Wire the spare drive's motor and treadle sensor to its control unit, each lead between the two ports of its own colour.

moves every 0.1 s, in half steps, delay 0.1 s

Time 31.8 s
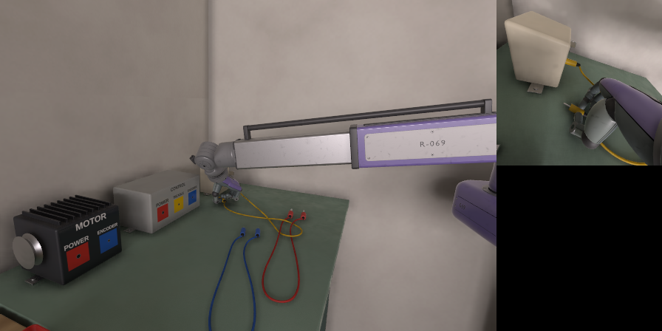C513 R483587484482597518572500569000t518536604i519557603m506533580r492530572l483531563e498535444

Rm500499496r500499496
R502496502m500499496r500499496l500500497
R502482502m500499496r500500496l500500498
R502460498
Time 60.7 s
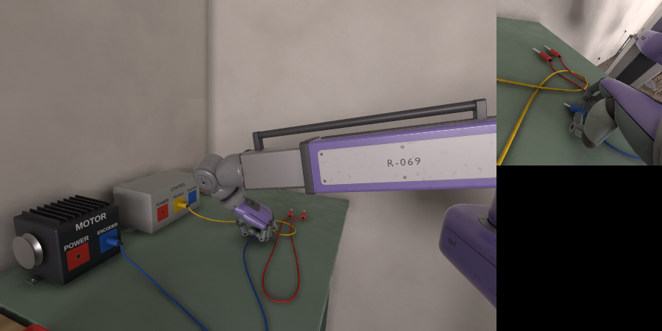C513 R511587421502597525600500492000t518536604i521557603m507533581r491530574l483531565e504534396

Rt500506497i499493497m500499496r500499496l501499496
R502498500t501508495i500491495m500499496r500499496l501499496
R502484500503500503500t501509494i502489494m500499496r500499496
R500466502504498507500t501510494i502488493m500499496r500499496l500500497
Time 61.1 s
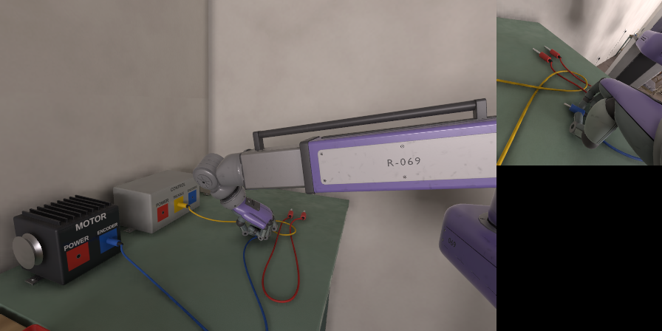C513 R511587421502597525600500492000t518536604i519558604m507532577r491529570l483530560e504534396

R498438509503484516500t501506496i502492496m500500496r500500496
R494418518503466522500t500504497i500494497r500500496l500501498
R479418535505450523500t500505496i498494496m500500497r500500496
R464436553506438519500t501507495i500492495m500501498
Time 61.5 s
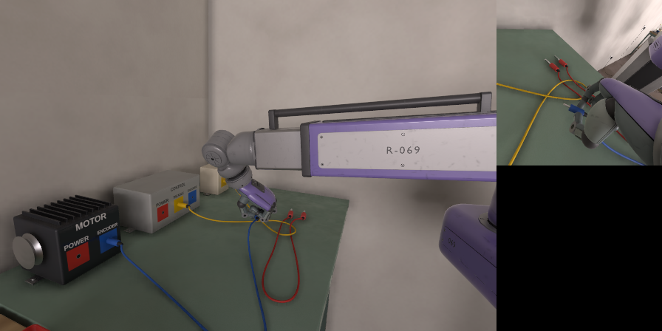C513 R510573424486595526599512508000t518536604i520558604m507532572r492529566l483531557e510523394

R449460568506430511500t501508494i502491494m500501498r500500497
R439480577507428503500t501509494i502490493
R433502578509430496500t501510493i502488492
R432516574512430489500t501512492
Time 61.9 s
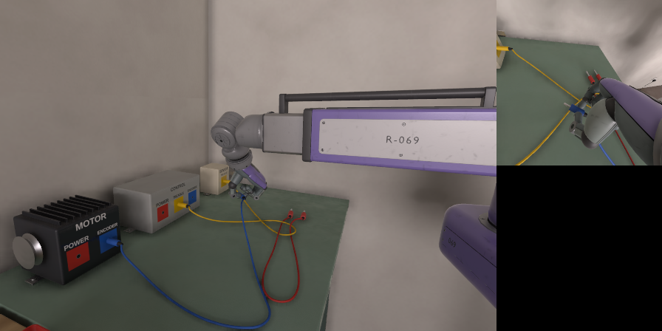C513 R498566438470593518583517553000t518536604i519558604m507533570r492528564l483531556e514514397

R432528566513430485500
R433536559513434483500
R437540550509448484500
R445538538506466489500
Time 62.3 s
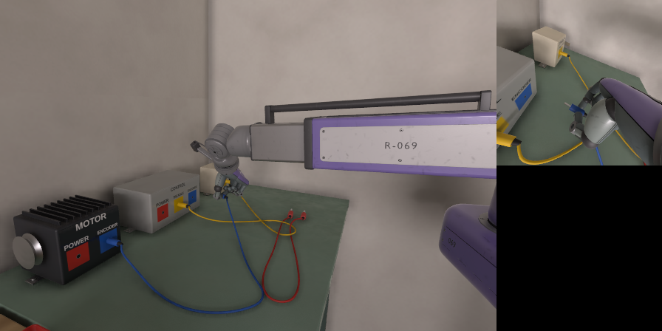C513 R484572451473596512550504586000t518537604i519558604m507533570r492528564l483531556e509521405

R456526526505482493500
R471516516
R487506507t501509494i502490494
R497502503t500506496i501493496m500500499
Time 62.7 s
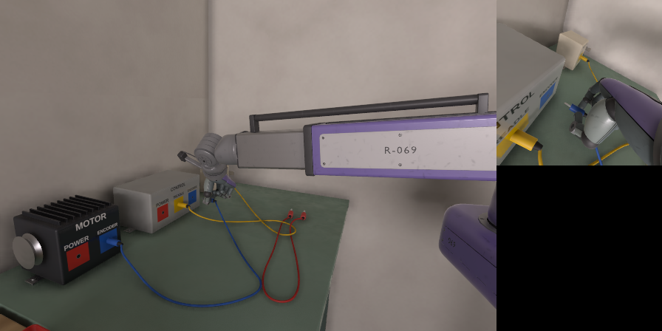C513 R476577456477597511540499592000t518537604i519558604m507533570r492528564l483531556e502526410

Rt500504497i501495497
hold
Ri501494497
hold
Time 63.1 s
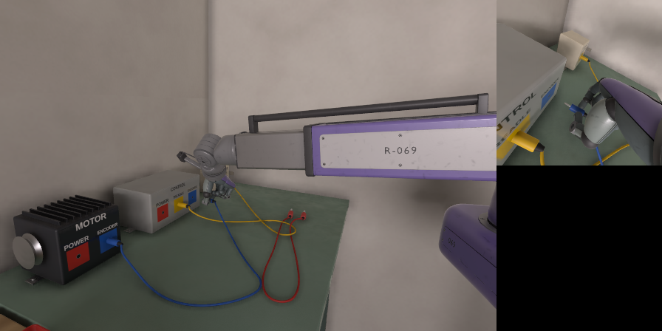C513 R476577456477597511540499591000t518537604i519558604m507533570r492528564l483531556e501526410

hold
R493498504498498498500
R485498505498496498500
R479500509498496498500
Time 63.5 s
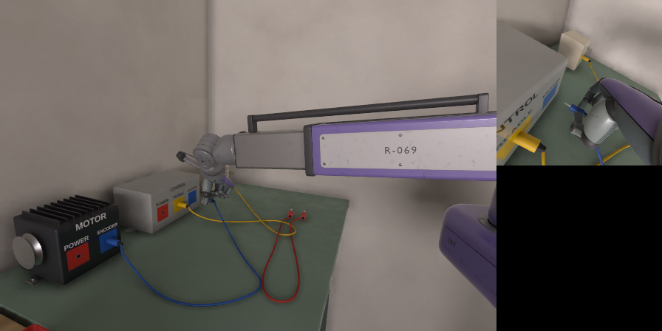C513 R475577456477597510540500592000t518537604i519558604m507533570r492528564l483531556e500526411

R479500509
R481498508
R485498507
R489498504
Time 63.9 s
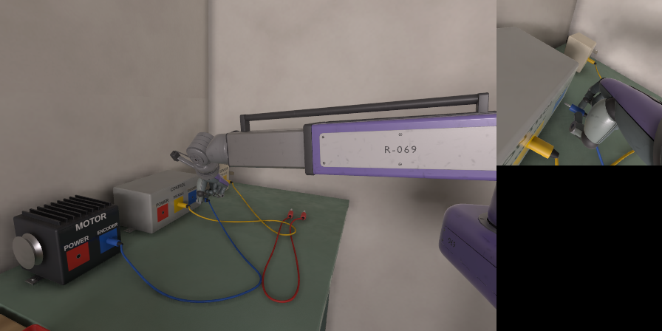C513 R471577458478597509538500592000t518536604i519558604m507533570r492528564l483531556e496526413

R493498504
R495498503
R495498503
R493498504
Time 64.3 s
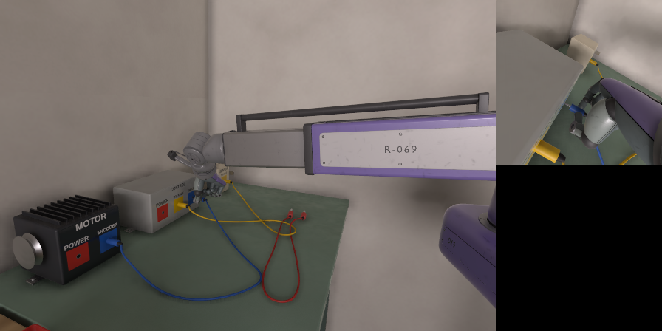C513 R469577459477597509538500592000t518536604i519558604m507533570r492528564l483531556e494526414

R495498503
R497498503
Rt500505497i501493496
Rt501506496i502491495
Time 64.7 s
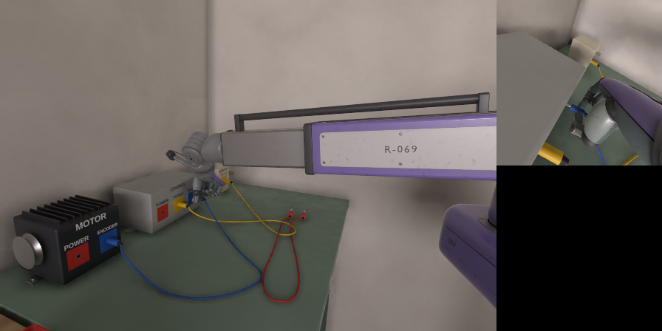C513 R468577459477597509538500592000t518537604i519558604m507533570r492528564l483531556e493526415

Rt501507495i502490494
Rt502511493i503487492m500500501r500501499l501500502
R496500501500502500500t503519487i505481485m500500502
R490500502500506500500t504526479i507476477
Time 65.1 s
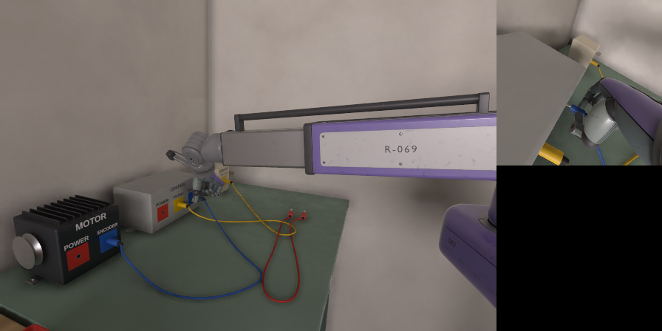C513 R468577459477597509538500592000t518537604i519558604m507532570r492529564l483531556e493526415

R488500503500508500500i506476478m500500501
R488500503500508500500t504528477m500500499l501500501
R486500503500506500500i506477480
R484500503500504500500
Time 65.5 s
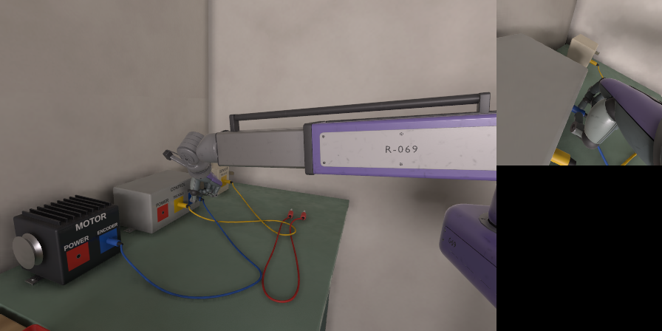C513 R466577460478597510543500590000t517537604i519556603m507532571r492529565l483531557e490526415

R486502503500504500500
R486502503
R487502505500496500500
R485502505500492500500
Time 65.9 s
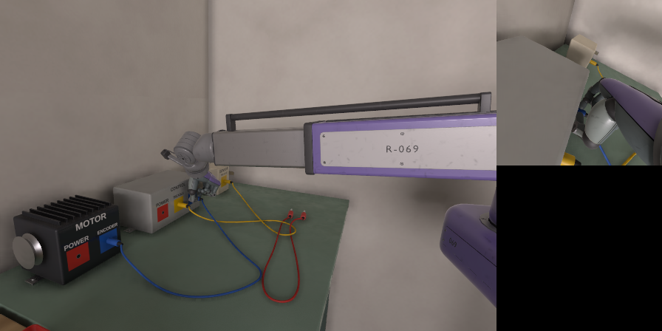C513 R465577460478597511545500589000t516538604i519557603m507532570r492529565l483531557e488526415

Rt506526477i506476477
R487504505
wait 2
R493504504500496500500
R498504500500494500500
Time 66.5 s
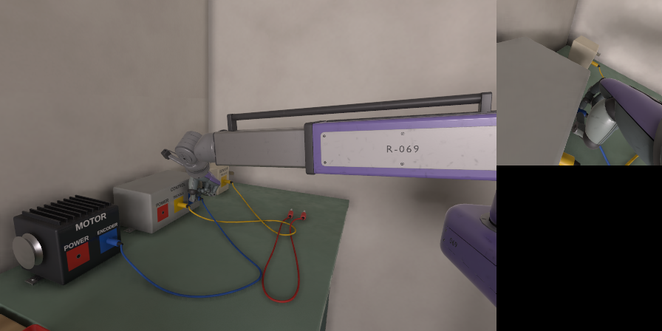C513 R465577460477597511543500590000t515538604i519557603m507532570r492529565l483531557e488526416

R502502500498494498500
R506502499498496498500
hold
R504502499500498500500
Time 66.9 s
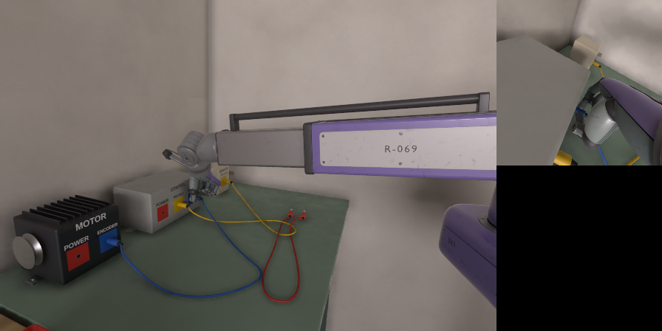C513 R465577460477597509540501592000t517538605i520557603m507532570r492529565l483531557e490526415

hold
hold
R498500500
R495500503t503521483i504480484l501500500
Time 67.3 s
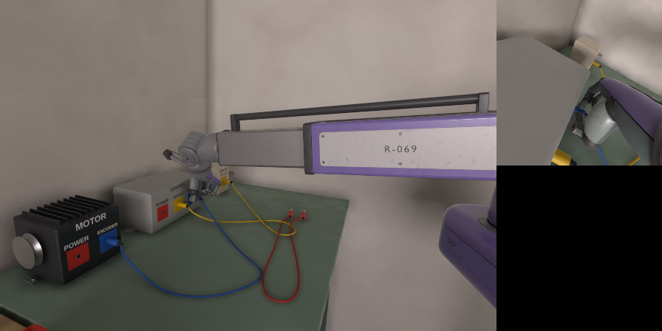C513 R465577460477597509539500592000t517538605i520557603m507532570r492529565l483531557e491526415

R493502504t501508495i501492495r500500499l500499500
Rt501500500i500501500r500500501l500500501
Rt501499500r500500501l500500501
R497502503t501499500r499500500
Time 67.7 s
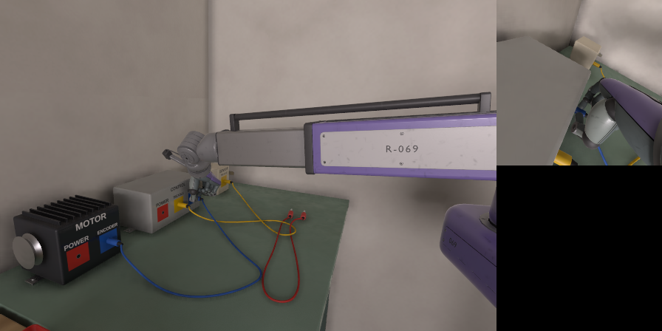C513 R465577460477597510540500592000t516537605i519558603m507532570r492529565l483531557e490526416

Rt501499499i501500500r500500499
Rt501497500i500502501
Rt501493500i499506501m500501505r500500503l500500503
Rt501493500i498507501m500502509r499501505l500499506
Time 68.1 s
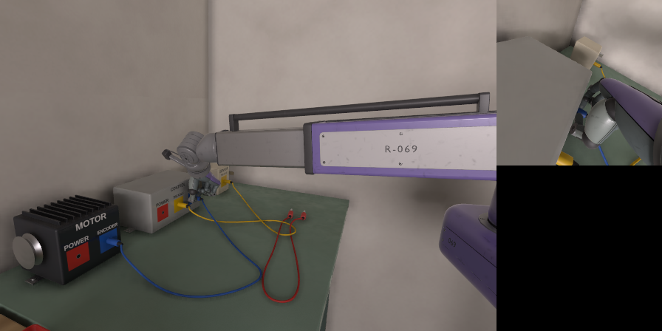C513 R464577461477597509539500592000t516534605i520560604m507532570r492529565l483531557e490526416

Rt501496499i498505501r499501506l500500509
Rt500500499m499503509l500500505
R503490497t500498500i499503501m499502505r500501503l500501503
R507480496t500498500i500502500r500501503l500501502
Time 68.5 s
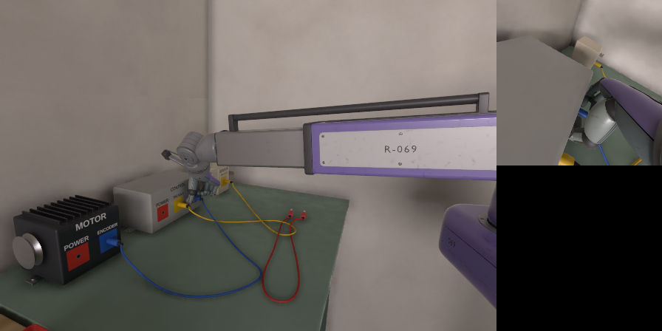C513 R464577461477597509539501592006t517529604i518566605m507535581r491530572l482530564e490526416

R507468496m500501503r500501503l500501502
R508460498r500501503l500501502
R521452493500502502500l500501502
R542450487501510506500i500501500m500500502r500500502l500501505
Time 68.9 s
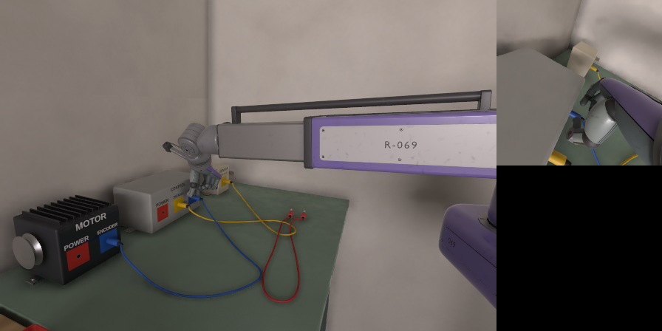C513 R466571460477597509539501592010t517527604i518568605m506536584r491531576l482532566e491522415

R571456477498526511500r500500502
R590468472494544511500m500500502
R598480473490556512500
R598490473490562510500
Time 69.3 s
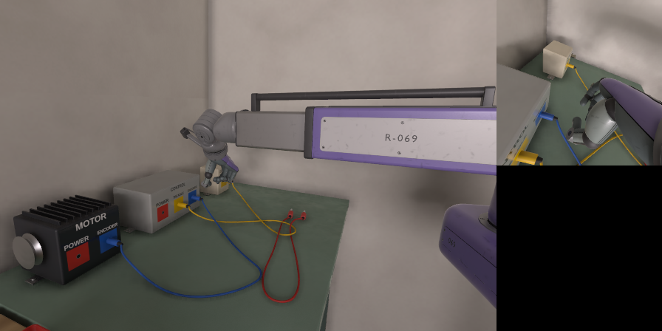C513 R480563455472595513558506581010t517527604i518569605m506536586r491532579l482532570e501514411

R598496473491564506500
R599500475493564504500
R597502475494566501500
R595504476493566497500
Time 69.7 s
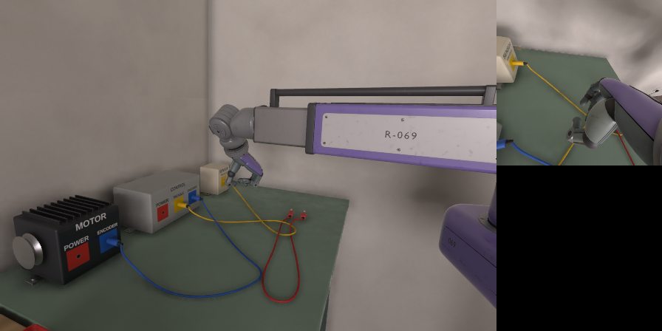C513 R501562450474595520587514547010t517527604i518569605m506536586r491532579l482532570e511511409

R593508476495566495500
R591512478496564491500
R590516479497562486500
R584522482499558484500
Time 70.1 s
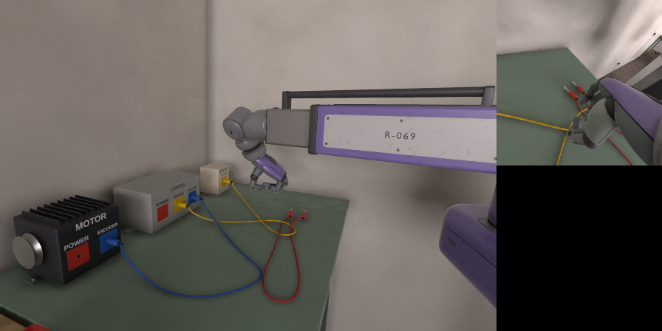C513 R520564445488596526599511504010t517527604i518569605m506536586r491532579l482532570e518512412

R570528485497544486500
R557530488496528489500
R537528492496514491500
R518520496496504493500
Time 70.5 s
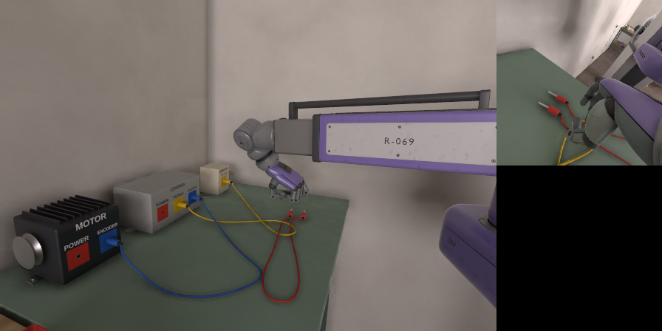C513 R534570442504597526597503477010t517527604i518569605m506536586r491532579l482532570e523518416

R506512499
hold
hold
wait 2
R504510518
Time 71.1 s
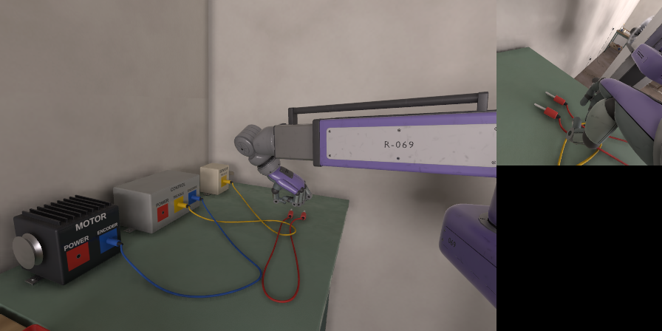C513 R536572442506597525597500476010t517527604i518569605m506536586r491532579l482532570e524522417

R507524533
R510538545
R508546545
R508546537
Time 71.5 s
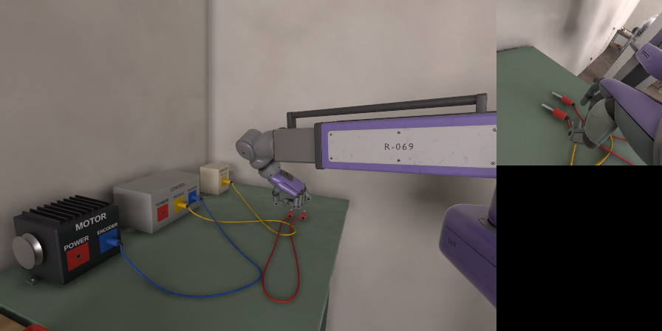C513 R537576448506597524597500476010t517527604i518569605m506536586r491532579l482532570e524525422

R505540522
R502530510
R500518502
R502510500
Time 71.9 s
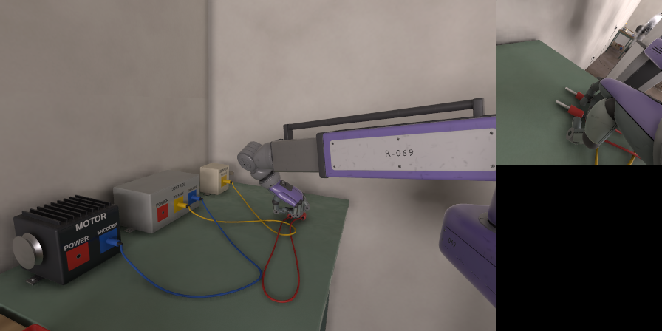C513 R538585453506597524597500476010t517527604i518569605m506536586r491532579l482532570e524533427

R502506500
Rt500502500i499499501
R500504500t500505500i500496501
R500504500500502502500
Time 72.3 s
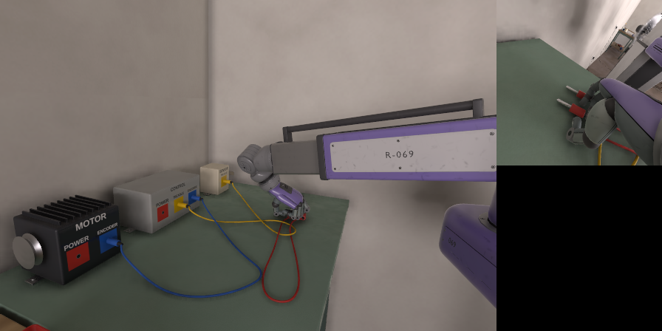C513 R538586453507597525597499476009t517527604i518567604m506536586r491532579l482532570e524534427

Ri500496500
Rt500502500i500496500
Rt500502500i500496500
Rt500502500i500500501
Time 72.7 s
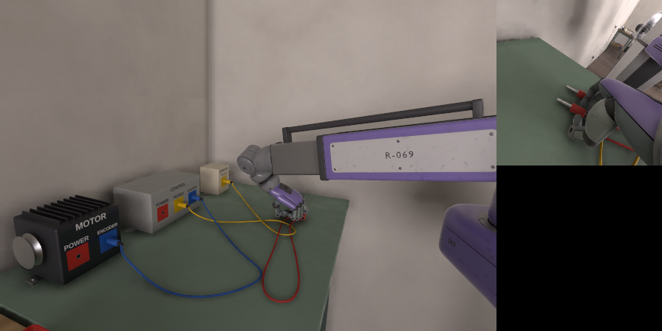C513 R538587453507597524597500475001t517532604i518562604m506536586r491532579l482532570e524534427

Rt500501498i500497498r500500499
Rt501507496i502492495m500499497r500499496l501500497
Rt502513493i503486491m500498496l501499496
Rt502514493i503486491m500498496r500499496l502499496
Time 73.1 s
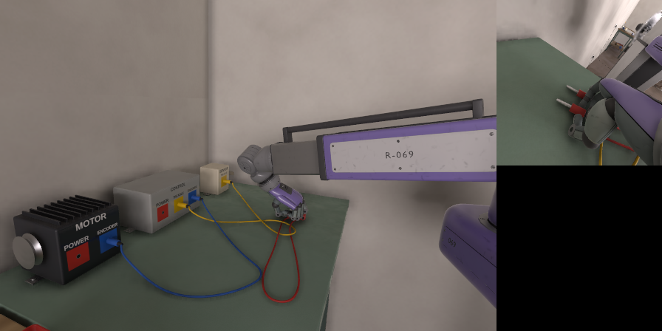C513 R538587453506597525597500475000t517533603i519560604m506536586r492532578l482532570e524534427

Rt502516492i503485491m500498496r500499496l501499496
Rt501512495i502489494m500498496r500499496l501499496
Rt500507497i501493497m500499496r500499496l501499496
Ri501492496m500499496r500499496l501500496
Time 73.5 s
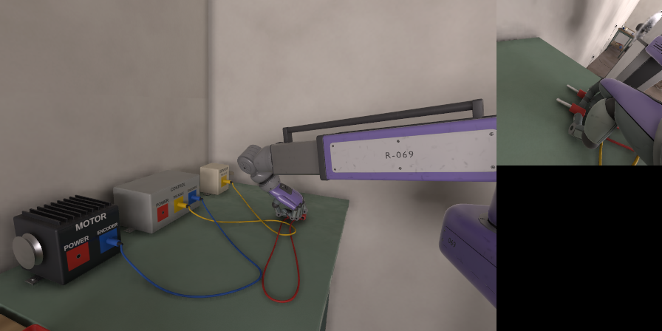C513 R538587453506597525597500475000t518534604i519559604m506533581r492530573l483531564e524534427

Rt501507496m500499496r500499496l501500496
Rt501508496i501490495m500499496r500499496
R502494500t501511494i502488493m500499496r500499496l500500497
R502482498502500502500t501512493i502487492m500500496r500499496
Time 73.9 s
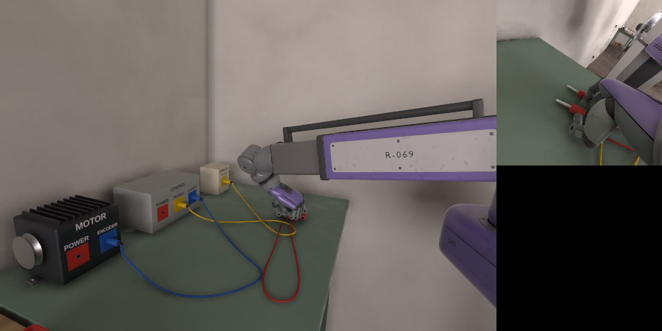C513 R538587453506597525597500475000t518535604i519559604m507532576r492529569l484530559e524534427

R497460495506496507500t501513492i502486491r500500496
R485434487509488512500m500500497
R468422476511474514500t501509495i500490494m500500497r500500497l500501499
R445428461509456512500t501508495i500491494r500500497
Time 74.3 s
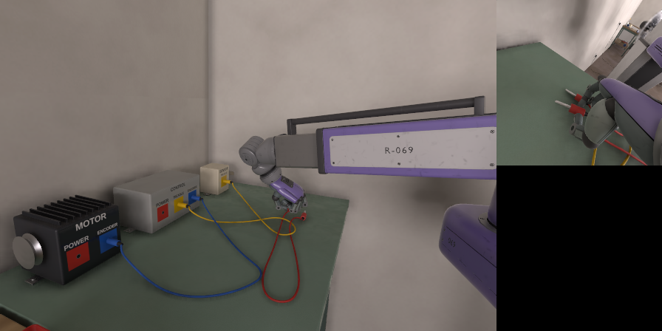C513 R536579452501596528598506479000t517535604i520559604m507532572r492528566l483531557e526527423

R424444449506442511500t502510494i501489493
R410464444506436507500t502512493i502488492l501500501
R404478445505434503500t501513492i503486491
R400490446502434500500t501515491i503485490
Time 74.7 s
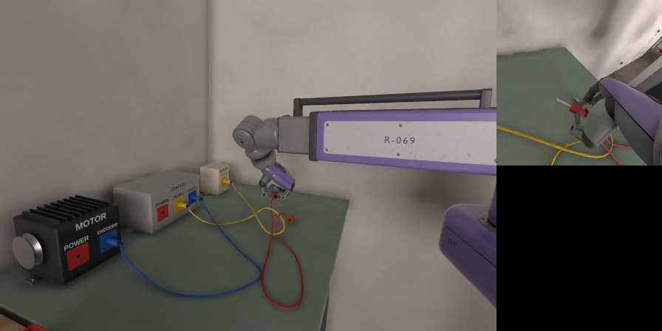C513 R521567443483594530598513516000t518535605i519559604m507532570r492528564l483531556e523516405

R398498446502436498500t502516490i504484489
R395506447503436495500t502516490
R395512451505436493500l500500501
R392520454504436491500
